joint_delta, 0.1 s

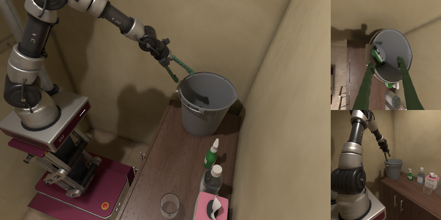R joints -42 27 -11 103 10 12 99, 598 358 337, 54 31 -78, 78 17 60, 69. Torso joints 294. Camera 749 -398 955, -20 63 -75, 95 32 3

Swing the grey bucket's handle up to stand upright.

R437473464626537352528500
